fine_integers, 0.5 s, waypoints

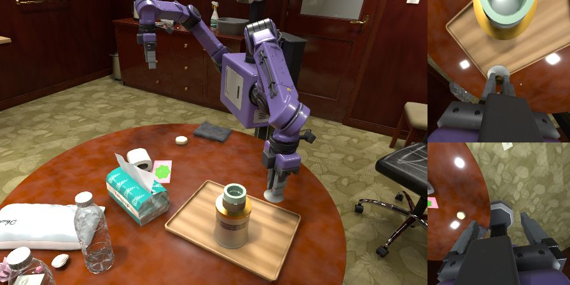R 478 -103 272, 0 0 -100, 0 -100 0, 94. L 270 641 132, 0 0 -100, 0 -100 0, 17. Base. Camera 629 1133 614, -30 -80 -51, -95 32 4
47837,-10251,27204,31413,-22,7,9400,26951,64119,13207,-31386,5,15,1665,0,0,0

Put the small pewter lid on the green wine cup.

47850,-10246,27196,31417,-21,11,9400,35550,65156,22555,-31407,-14,26,14,19,-2,-1
